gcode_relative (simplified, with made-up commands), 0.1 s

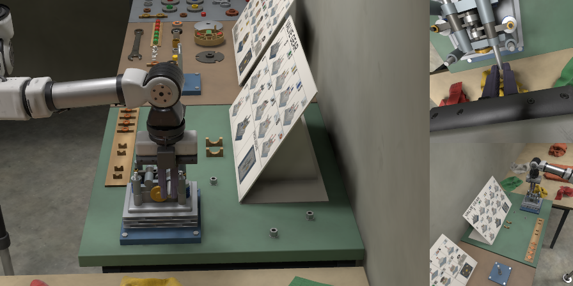R 673 -416 120, -1 -1 -100, 100 0 -1, 8. Base. Camera 749 -1532 890, 1 86 -51, 100 -2 -1

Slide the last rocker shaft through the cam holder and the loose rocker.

G91 G1 X-0.4 Y2.5 Z0.1 A0.0 B0.0 C0.0 S0.0
